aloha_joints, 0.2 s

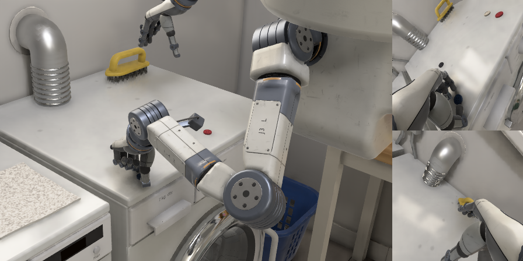R joints 102 22 -99 94 -115 74 -103, 523 -16 1027, 0 0 -100, 100 0 0, 96, tips 15 -12 123, 21 106 124, 4 106 125, -13 107 122, -28 104 102. L joints -28 39 19 127 56 -66 -21, 322 262 845, 2 1 -100, -87 50 -1, 18, tips 16 -24 106, 17 -70 107, 6 -43 74, -10 -40 66, -21 -39 59. Torso joints 591. Camera -364 964 1472, 54 -70 -46, -78 -63 4
[-0.484, 0.678, 0.326, 2.218, 0.972, -1.156, -0.364, 0.19, 0.016, -0.024, 0.106, 0.017, -0.070, 0.107, 0.006, -0.043, 0.074, -0.010, -0.040, 0.066, -0.021, -0.039, 0.059, 1.778, 0.386, -1.729, 1.634, -2.014, 1.292, -1.796, 1.00, 0.015, -0.012, 0.123, 0.021, 0.106, 0.124, 0.004, 0.106, 0.125, -0.013, 0.107, 0.122, -0.028, 0.104, 0.102, 0.591]

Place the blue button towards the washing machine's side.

[-0.485, 0.676, 0.321, 2.212, 0.969, -1.153, -0.368, 0.14, 0.017, -0.029, 0.106, 0.017, -0.066, 0.108, 0.006, -0.043, 0.075, -0.010, -0.040, 0.066, -0.021, -0.039, 0.060, 1.778, 0.384, -1.729, 1.632, -2.013, 1.293, -1.797, 1.00, 0.015, -0.012, 0.123, 0.021, 0.106, 0.124, 0.004, 0.106, 0.125, -0.013, 0.107, 0.122, -0.028, 0.104, 0.102, 0.590]
